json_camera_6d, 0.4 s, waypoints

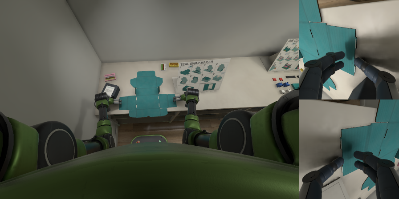R 239 3 1031, -54 19 82, -84 -5 -54, 20, tips 0 -19 145, 12 18 146, -12 18 147. L -276 30 1020, 52 13 85, -85 14 50, 19, tips 0 19 146, 12 -17 147, -12 -17 147. Base. Camera 978, 0 -39 -92
{"right": {"position": [0.239, 0.003, 1.031], "rotation": [0.059, 0.981, -0.187, -0.839, -0.053, -0.541], "gripper": 0.020, "thumb": [0.000, -0.019, 0.145], "index": [0.012, 0.018, 0.146], "middle": [-0.012, 0.018, 0.147]}, "left": {"position": [-0.276, 0.030, 1.020], "rotation": [0.056, 0.981, -0.184, -0.854, 0.143, 0.500], "gripper": 0.019, "thumb": [0.000, 0.019, 0.146], "index": [0.012, -0.017, 0.147], "middle": [-0.012, -0.017, 0.147]}, "base": [0.000, 0.000, 0.000]}

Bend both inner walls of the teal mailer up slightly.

{"right": {"position": [0.226, 0.002, 1.027], "rotation": [0.060, 0.981, -0.187, -0.840, -0.051, -0.540], "gripper": 0.021, "thumb": [0.000, -0.019, 0.146], "index": [0.012, 0.018, 0.146], "middle": [-0.012, 0.018, 0.147]}, "left": {"position": [-0.261, 0.027, 1.016], "rotation": [0.056, 0.981, -0.184, -0.853, 0.143, 0.501], "gripper": 0.020, "thumb": [0.000, 0.019, 0.146], "index": [0.012, -0.018, 0.147], "middle": [-0.012, -0.018, 0.147]}, "base": [0.000, 0.000, 0.000]}
